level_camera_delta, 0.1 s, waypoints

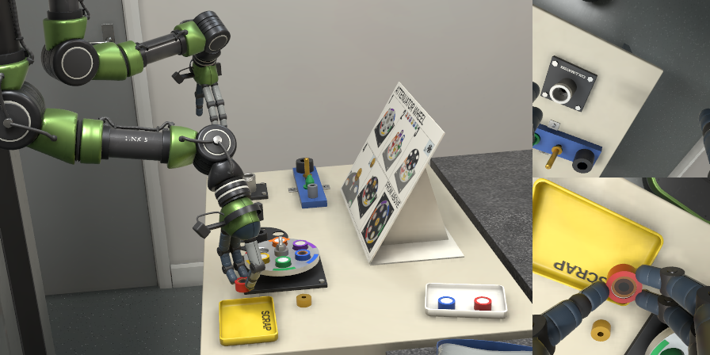R -86 670 1328, 0 100 1, -55 -1 83, 21, tips 0 -19 144, 12 20 146, -12 19 146. L -182 557 2004, 0 100 0, -40 0 92, 126, tips 0 75 145, 12 -74 147, -12 -74 147. Base. Camera 743, -2 34 94, 100 7 0

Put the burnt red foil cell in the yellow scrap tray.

R498508488499500499486t500510496i500491497m500492497 L500500500 B500499500
